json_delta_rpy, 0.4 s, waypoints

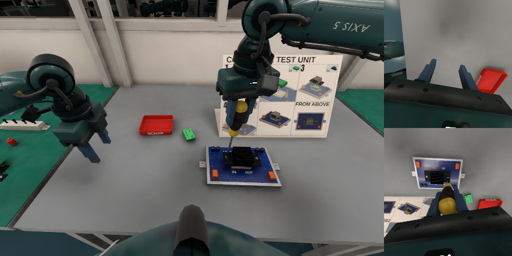R 406 -110 1006, 0 0 -100, -24 97 0, 29. L 384 250 919, 0 -1 -100, 100 -4 0, 56. Base. Head 0 43. Camera 111 0 1250, 73 0 -68, 0 -100 0

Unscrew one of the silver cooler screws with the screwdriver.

{"right": {"position": {"x": 0.2, "y": -0.6, "z": 7.7}, "rotation": {"roll": -0.3, "pitch": 0.0, "yaw": 16.2}, "grip": 0.00}, "left": {"position": {"x": 0.6, "y": -0.1, "z": -0.2}, "rotation": {"roll": 0.0, "pitch": 0.1, "yaw": 0.0}}}
